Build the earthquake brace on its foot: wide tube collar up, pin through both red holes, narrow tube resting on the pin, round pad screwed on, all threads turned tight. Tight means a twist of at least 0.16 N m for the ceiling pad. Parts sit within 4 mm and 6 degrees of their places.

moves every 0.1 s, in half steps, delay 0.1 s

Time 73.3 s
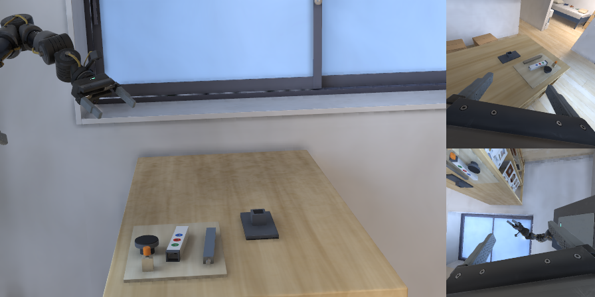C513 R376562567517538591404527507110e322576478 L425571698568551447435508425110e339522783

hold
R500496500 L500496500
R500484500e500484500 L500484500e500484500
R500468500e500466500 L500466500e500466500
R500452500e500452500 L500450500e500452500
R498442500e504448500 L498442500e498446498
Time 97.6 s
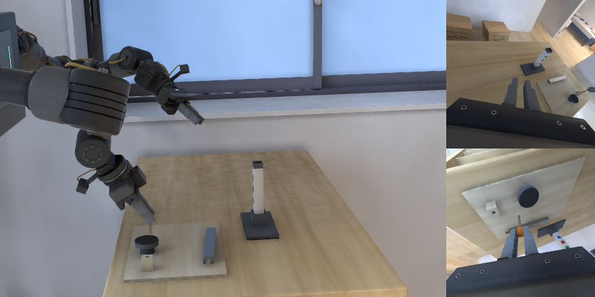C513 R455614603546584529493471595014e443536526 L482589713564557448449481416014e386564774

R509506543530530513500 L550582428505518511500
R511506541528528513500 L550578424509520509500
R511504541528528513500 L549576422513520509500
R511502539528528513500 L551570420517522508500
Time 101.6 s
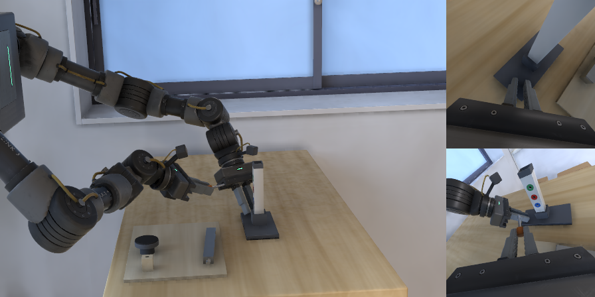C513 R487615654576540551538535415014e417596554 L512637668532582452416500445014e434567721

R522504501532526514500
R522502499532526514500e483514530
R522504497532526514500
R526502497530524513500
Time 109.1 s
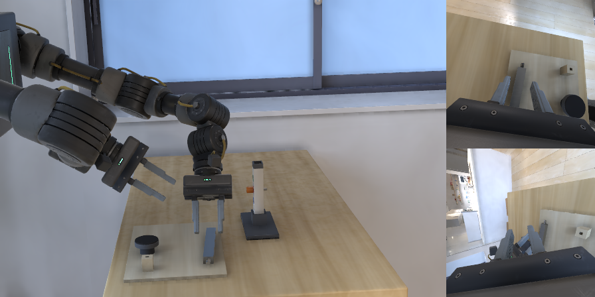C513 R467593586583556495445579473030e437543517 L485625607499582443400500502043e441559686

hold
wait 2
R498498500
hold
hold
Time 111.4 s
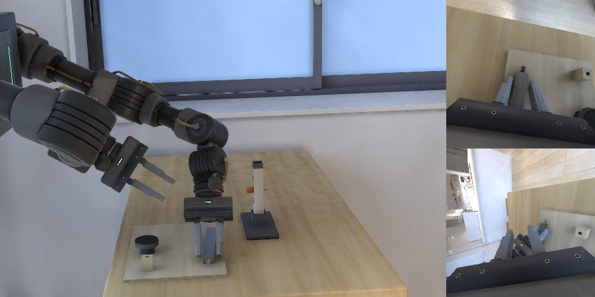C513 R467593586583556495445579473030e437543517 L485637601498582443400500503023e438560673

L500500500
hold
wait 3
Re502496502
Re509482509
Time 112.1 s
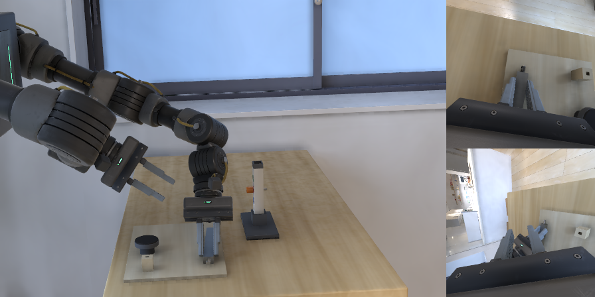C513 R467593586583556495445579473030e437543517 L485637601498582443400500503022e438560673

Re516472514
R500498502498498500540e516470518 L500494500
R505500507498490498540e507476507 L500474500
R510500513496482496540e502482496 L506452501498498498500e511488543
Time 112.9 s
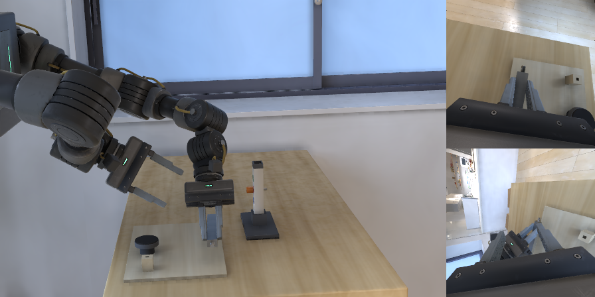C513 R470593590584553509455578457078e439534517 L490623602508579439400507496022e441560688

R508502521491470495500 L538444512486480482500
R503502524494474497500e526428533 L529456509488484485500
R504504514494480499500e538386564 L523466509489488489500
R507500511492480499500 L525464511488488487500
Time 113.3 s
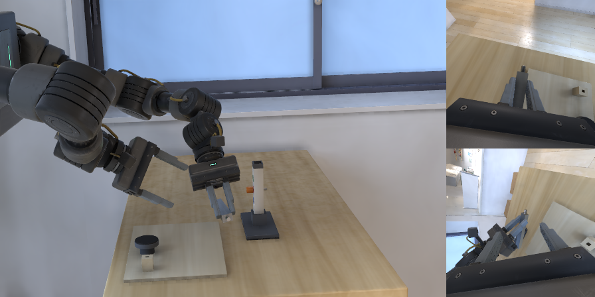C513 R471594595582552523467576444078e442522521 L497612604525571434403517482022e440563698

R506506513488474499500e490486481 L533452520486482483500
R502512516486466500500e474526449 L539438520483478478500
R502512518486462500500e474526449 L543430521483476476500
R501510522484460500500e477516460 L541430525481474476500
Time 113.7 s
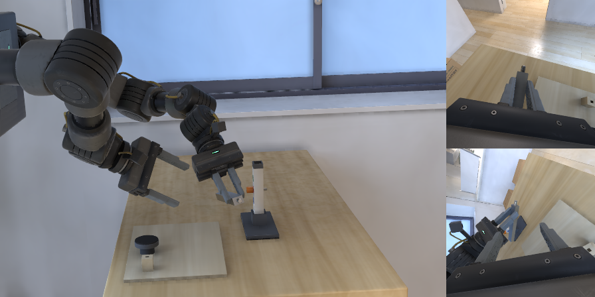C513 R473595598578553533479572433078e439522516 L504602607541560432409526468022e437566706

R497514529484460500500e485514472 L540432534481474476500
R497514527482462500500e485516476 L540432536481474474500
R493518523482462500500e488516483 L536434534481474474500
R490516519480462502500e491514489 L534432532481474474500
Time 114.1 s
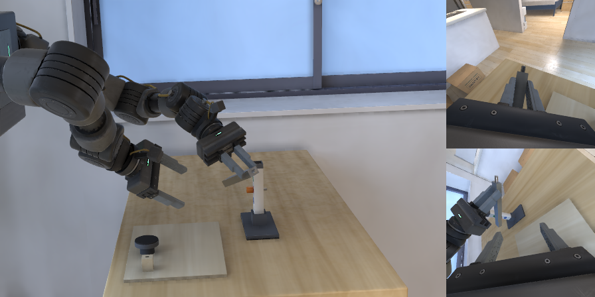C513 R473598604566559547501562421078e436525511 L513587614564541435423536447022e434570712

R486520520480462504500e498508496 L528438535481474476500
R484522520478464505500e507496509 L527440539479474474500
R480524520476464505500e517484522 L525440541479474474500
R478526519476464505500e517488524 L523442542481474474500
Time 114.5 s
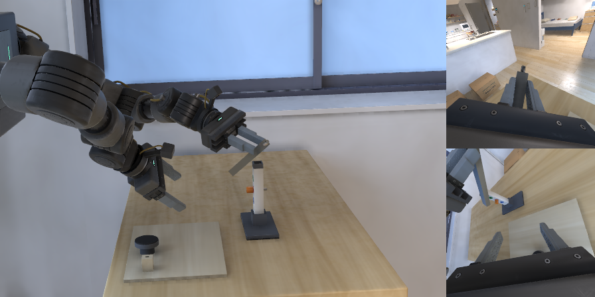C513 R470602607553566553519552416078e437525512 L518576621578523442438539432022e430576716

R476526517475466507500e522486532 L521444540481474476500
R478522515475468507500e525478539 L519448540481474474500e489514493
R476522515473468507500e528468551 L515452541481474474500e495508493
R473522513471468509500e529464557 L513452545481474474500e503502492
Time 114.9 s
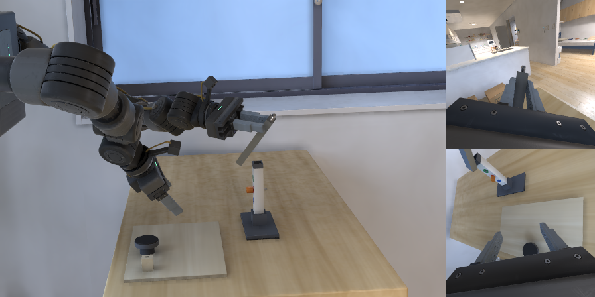C513 R465607610538577551536538415078e441521520 L522566629589502455458538418022e428579715

R475518513471470509500e530460565 L511452545481474476500e507496487
R473516511471472509500 L507456545481474474500e508496481
R473516509469474512500 L505460544481474474500e507498473
R473514507467474512500 L503464542479474474500e504506463
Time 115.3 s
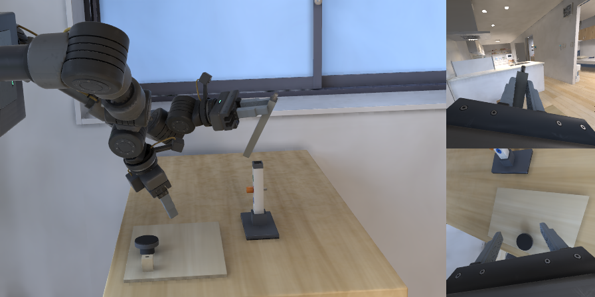C513 R460611612523588541552525418078e447514533 L524557638594482472479533408022e429578713

R475510507467476512500e520470584 L501472540481474476500
R472510505465476512500e517486579 L498484538483476478500
R472506503465478512500e515494581 L497502529486482483500
R470506503465480512500e512488589 L498516516491488489500
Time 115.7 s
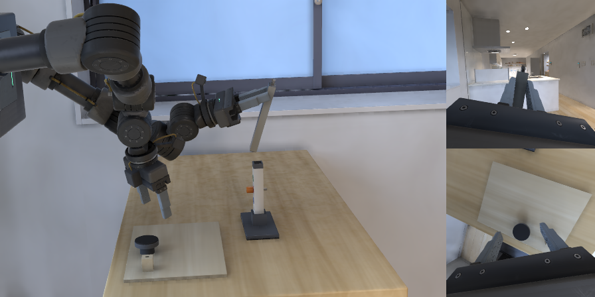C513 R455613614510597523564511424078e450510549 L524553646593465491499523403022e428581705

R474512503467484512500 L497516508
R478524503471486511500 L498508502
R484536500481492508500
R490546499488496503500
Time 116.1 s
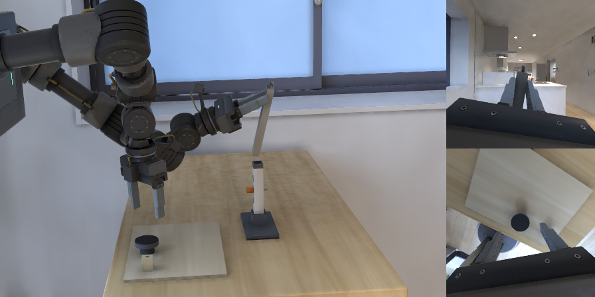C513 R450616614501600502571501430078e451511564 L523555648592462495503520402022e427583703

R498532498
R500514500
R500500500
hold
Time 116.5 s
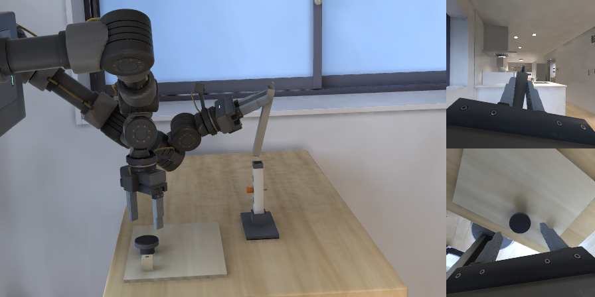C513 R450621614500600499572499430078e452514566 L524555647592462495503520402022e427582703

hold
hold
R500514500e502522496 L500510500500498498500
R498530500502498502500e503544488 L500520500
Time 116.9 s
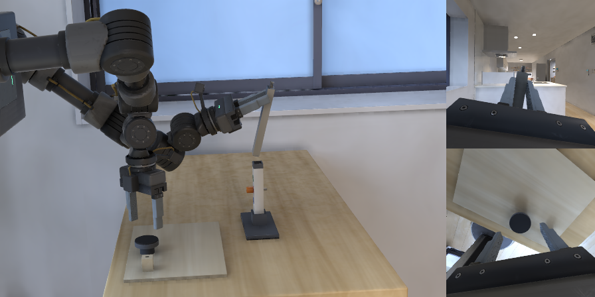C513 R450622614501600499572499430078e452515566 L524555647592461496504520402022e427583702

R498548500 L502524498
R500552500 L504518498
R498552500 L505512493
R498540500500500500460 L506504495498500498500
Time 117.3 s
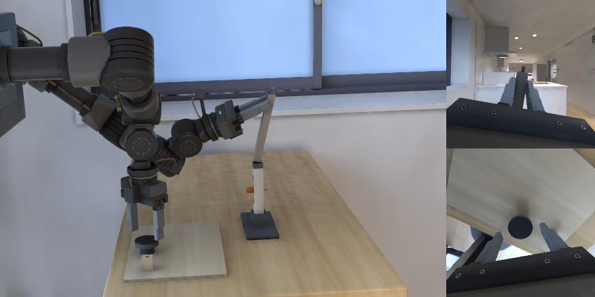C513 R449631614499600500572501431078e452525565 L524559647592461496504520402022e426584700

R500522500500500500460 L494496505491500491500
R500508500500500498460 L480494516484500482500
R500500500500500498460 L467498526479500474500
R498500500500500500460 L465498530477500472500
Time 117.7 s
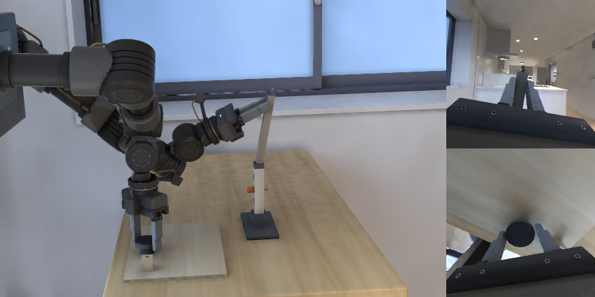C513 R450635614500600500573500431055e452527566 L522559648589454499505513401022e424587698

R500500500500500500490 L471504526481500478500
R500500500500500500490 L478504519488500485500
R500500500500500500490 L485506512
L491504509
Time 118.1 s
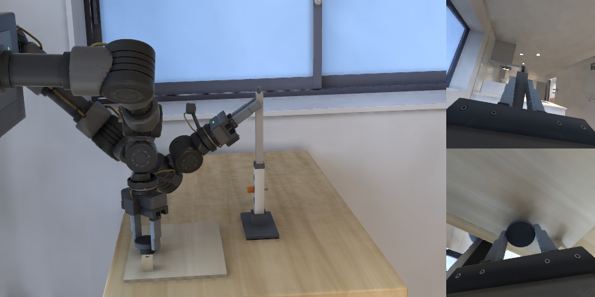C513 R449635614500600500573500431054e452527566 L517560653582443505506501400022e421590696

L496504504
hold
hold
hold
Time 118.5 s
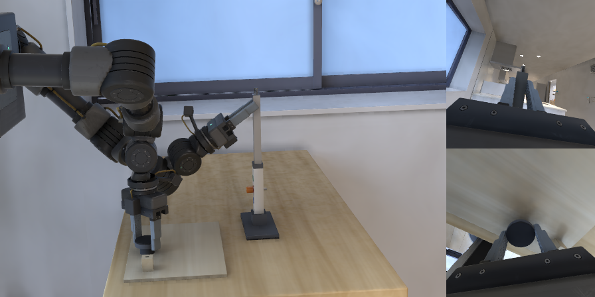C513 R449635614500600500573500431054e452527566 L516561654582443505506500400022e421590696

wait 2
L500512500
L500526500
L498540500498500498500
L498546500
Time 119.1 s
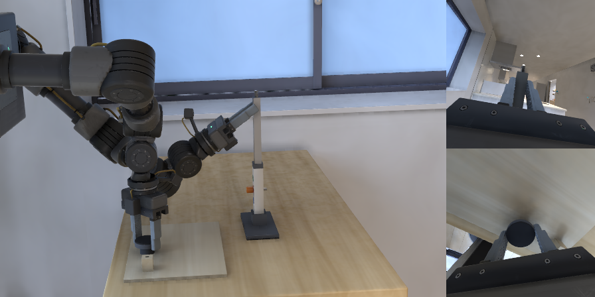C513 R449635614500600500573500431054e452527566 L516565654582442505506500400022e420592694

L498546500
L500542500500498500500e480514468
L500534500e481510474
L500524500500500502519
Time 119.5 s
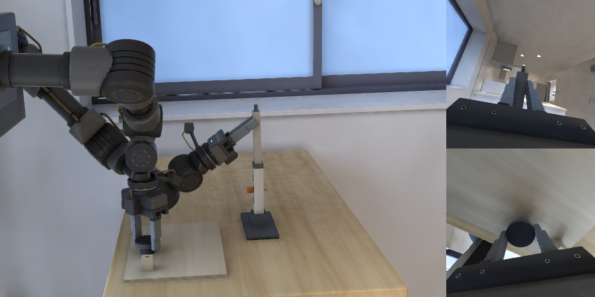C513 R449635614500600500573500431054e452527566 L516573654581442506507499400022e416594688

L500512500
L500504500500500500500
hold
hold
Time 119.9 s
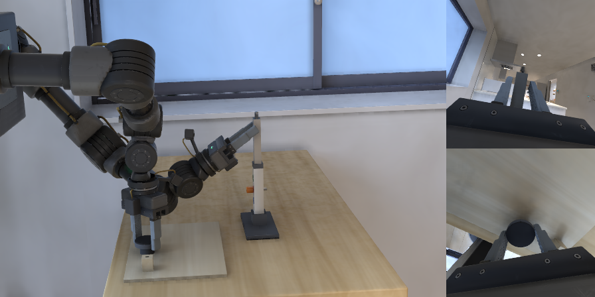C513 R449635614500600500573500431054e452527566 L516575654581442506506500400041e416594687

hold
hold
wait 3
R498484500 L480492498
R498466500 L455484497
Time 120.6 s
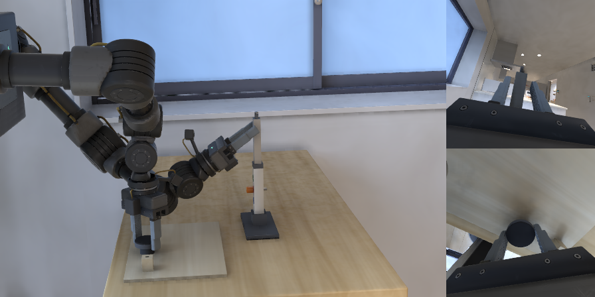C513 R449634614500600500573500431054e452527566 L515575654581442506507500400041e415595688

R500444500 L431478498e465530548
R500434500 L419472497e459532547
R500440500 L423472497e458530535
R500454500 L439478497e464526522
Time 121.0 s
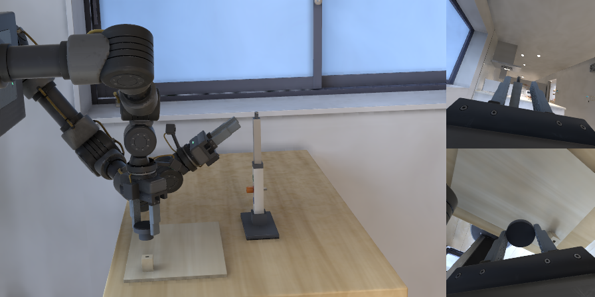C513 R449623614500600500573500431054e452518564 L501570653582443506506499400041e408601697

R500474500 L468488498
R500490500
hold
L500500500
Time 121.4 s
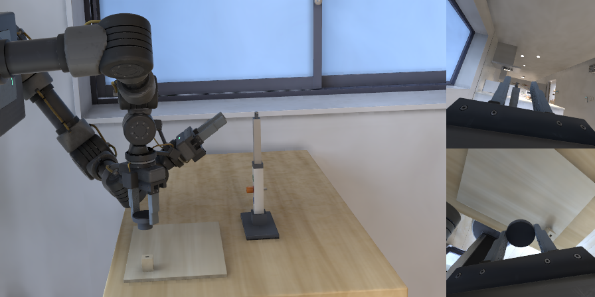C513 R449620614500600500573500431054e452516563 L497568653582442506507500400041e405603698

hold
B501500504
B505500516
B509500533
L503502506 B514501548
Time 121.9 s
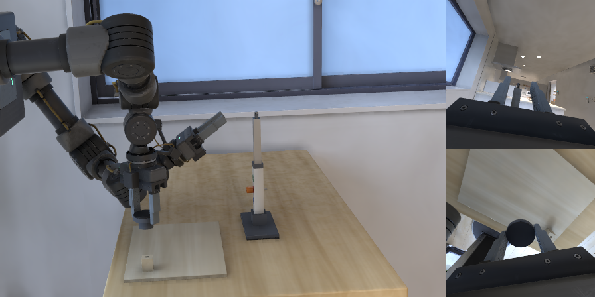C513 R451619617500600500575500434054e457516569 L496568658581442508510500400041e404603702

R503500506 B517501559
L501502506 B519501564
B519501565
B518501562
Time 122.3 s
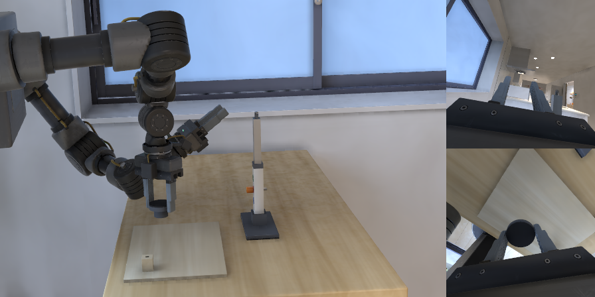C513 R458620639500600500585500448054e473516594 L496568687579442523527500404041e397603714

B515501553
B510500539
L498498496 B506500524
R498498496502500500500
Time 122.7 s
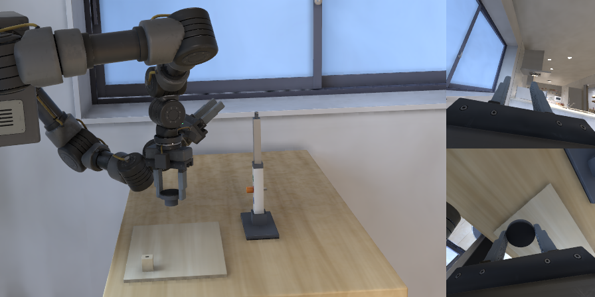C513 R462620656500600500592500460054e481516610 L493569709575442533540500408041e391603721

R499498494 L499496492
R500500496
hold
hold
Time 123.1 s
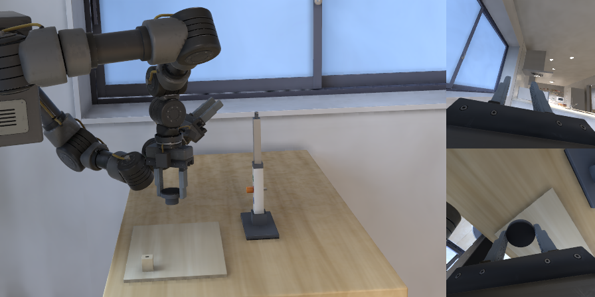C513 R462619656500600501592501461054e482516610 L492568709574442533541500409041e391603720

hold
hold
hold
R508486499500492500500
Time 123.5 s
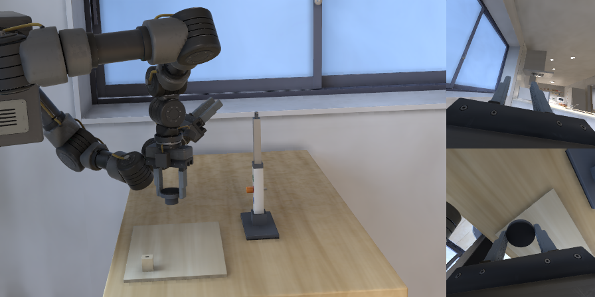C513 R461619657500600500592501461054e482516610 L492568710574442534541500409041e391603720

R516472500500484500500
R530454499500472500500
R536444498498466500500
R542436499498462500500
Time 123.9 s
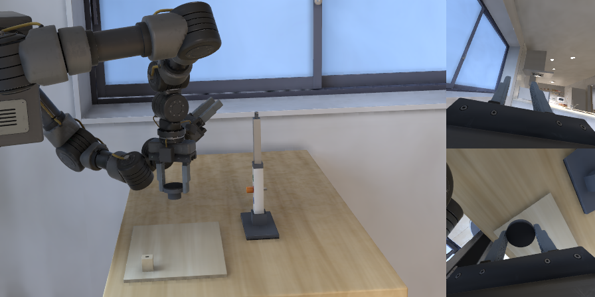C513 R466612657499600500597501477054e482509607 L492568710574442534541500409041e391603720

R544436499498460500500
R544436499498458500500e492440483
R544438497498458500500e488442487
R544438497500458500500
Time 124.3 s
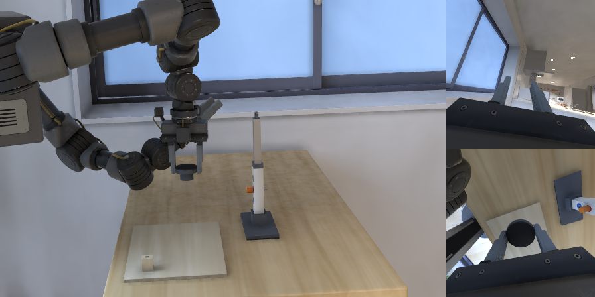C513 R474601656499600499600501501054e480498604 L492568710574442534541500409041e391603720

R544440499500460500500
R544440499498460498500
R544442499498460498500
R542444499498458500500
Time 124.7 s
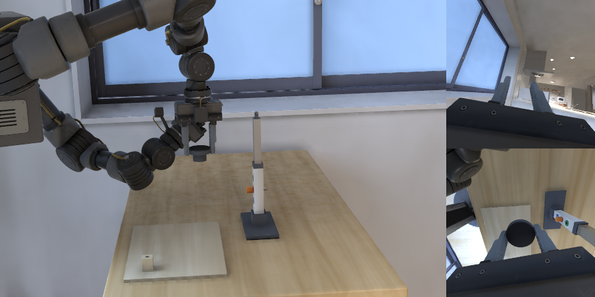C513 R483589656500600498596501529054e478489603 L492568710574442534541500409041e391603721

R544444497500458500500
R544446497500458500500
R544448497498460500500e479460507
R542450499498460500500
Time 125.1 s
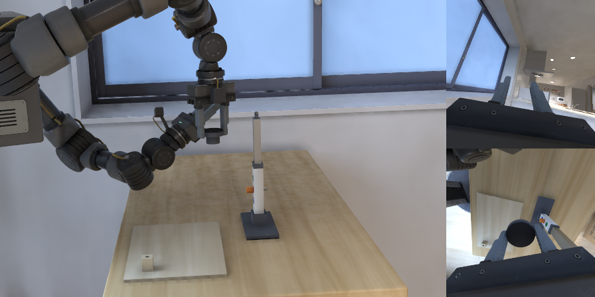C513 R492577655500600498582501557054e475482602 L492568710574442534541500409041e391603720

R544450501498460498500e483474508
R542454499500458498500e491486505
R544454497498458500500e493492507
R544456497498458500500e493494511
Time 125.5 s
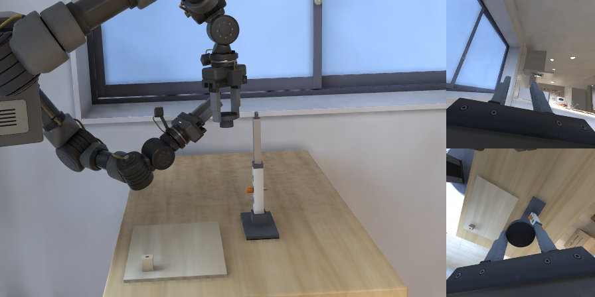C513 R501567655501600497562502578054e472478604 L492568710574442534541500409041e391603721

R544458499498460500500
R544460499500460498500
R542460499500460498500e488494521
R540468499500460498500e491498523
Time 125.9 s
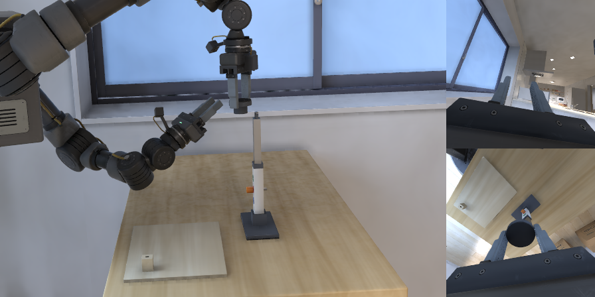C513 R510559655502600497538502592054e470476607 L492568710574442534541500409041e391603720

R536480498498464500500e493504527
R530498499498472500500e498510520
R518516500498484500500e505520509
R508518499500492500500
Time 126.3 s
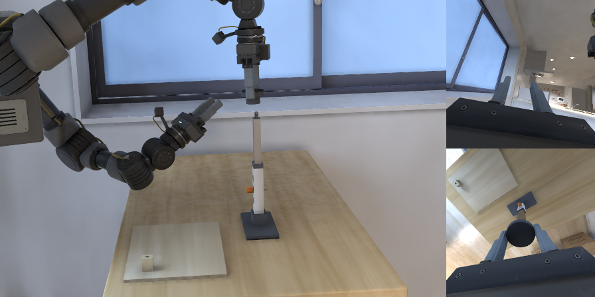C513 R515557655502600496521503598054e469478612 L492568710574442534541500409041e391603720

hold
hold
hold
hold
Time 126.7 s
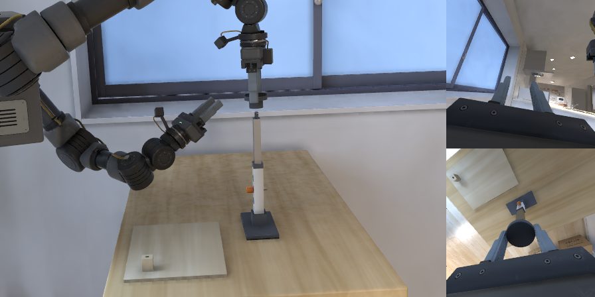C513 R516559655502600497519503598054e470479611 L492568710574442534541500409041e391603720

hold
hold
R502504500
R502510500
R502514500
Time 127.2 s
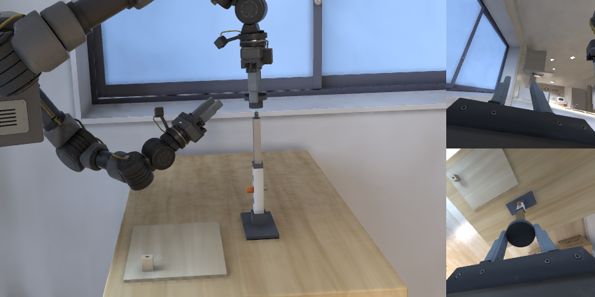C513 R516560655502600497519503598054e470480611 L492568710574442534541500409041e391603720

R500514498
R500514498
R500512498
R500512500
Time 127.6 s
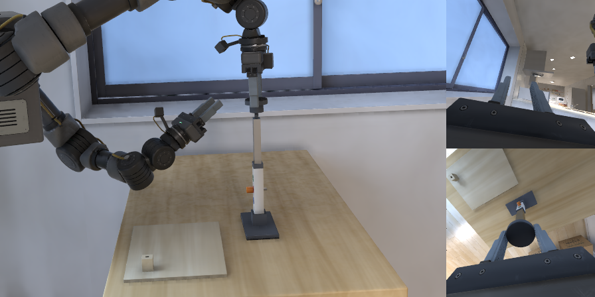C513 R516563655502600497519503598054e471481611 L492568710574442534541500409041e391603720

R500510500
R498508500
hold
hold
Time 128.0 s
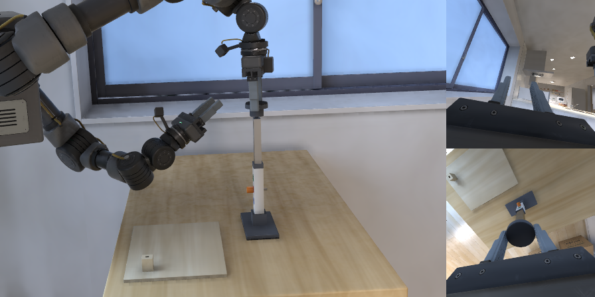C513 R516564655503600497519503598054e472482610 L492568710574442534541500409041e391603720

R500502500
hold
R500502500500516500507
R500502500500546500500
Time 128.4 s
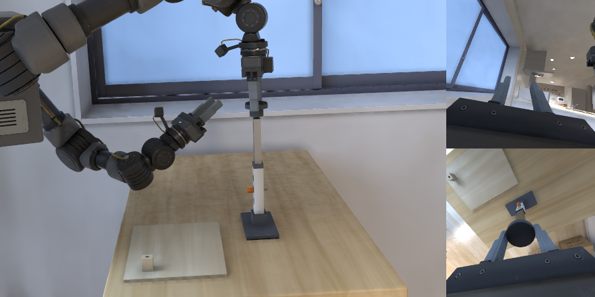C513 R516564655503600497521502598054e472482610 L492568710574442534541500409041e391603720

R502502498502576500500
R502502498502598498500
R502502498504608498500e511516495
R500502500504612496500e506506495
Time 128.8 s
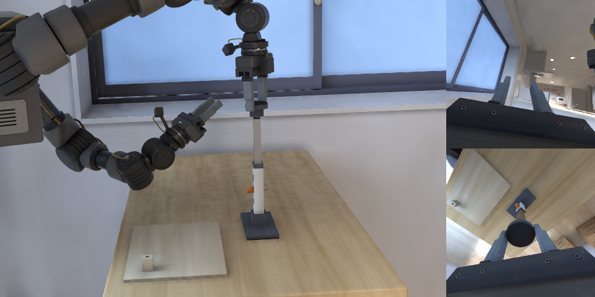C513 R516564654502600497566501575055e474486610 L492568710574442534541500409041e391603720

R502502500504612496500e503500494
R502502502504614496500e501500494
R504502500504614496500e503500494
R504502500503614494500e503502492
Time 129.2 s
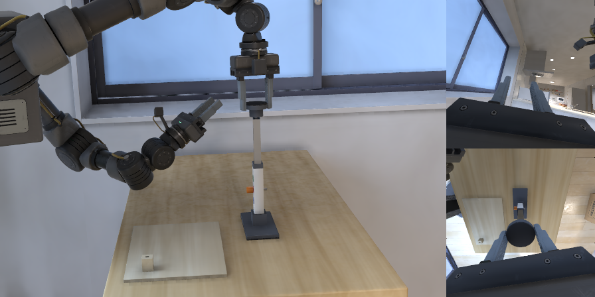C513 R516564654501600497600499498055e474486610 L492568710574442534541500409041e391603720

R504502500503612494500e505502491
R504502500503612494500e502498496
R504502498502614496500e500496498
R504502498502612496500
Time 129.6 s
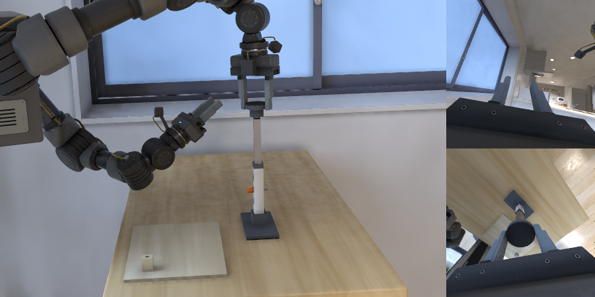C513 R517564654502600498577497436055e474486609 L492568710574442534541500409041e391603720

R502502498502604496500e506510499
R502502498502594496500e502504500
R502502498500568498513
R500502498500536498500
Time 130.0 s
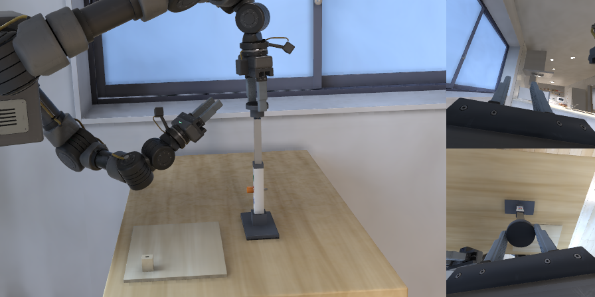C513 R517564654503600498519497402055e475487609 L492568710574442534541500409041e391603720

R500502500
hold
hold
hold
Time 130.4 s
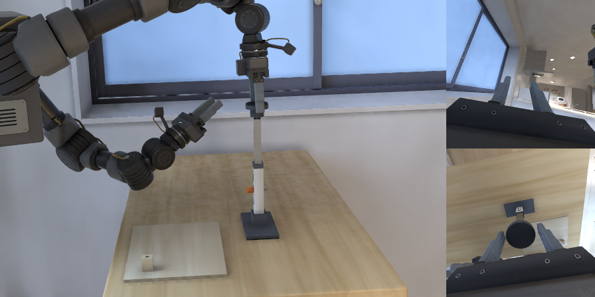C513 R517565654503600497510497401068e475487608 L492568710574442534541500409041e391603720

R500498500502500502500
R500500500504500504500
R500500500505484506500
R500500500502454504500
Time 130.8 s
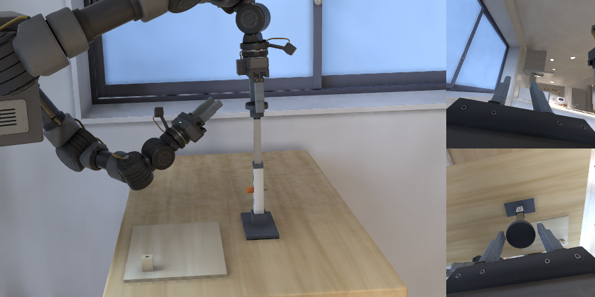C513 R517565654502600499511499401068e476487607 L492568710574442534541500409041e391603720

R500498500502422502500e492480497
R498498500500400500500
R498500500500388500500
R498500500500384500500e494488501
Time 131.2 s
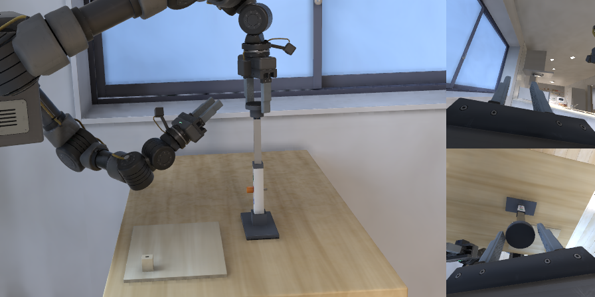C513 R517565654500600500561500421068e474484608 L492568710574442534541500409041e391603721

R500500500500384500500e500498500
R500500500500384500500e502502500
R500500500500384500500e502504502
R500500500500384500500
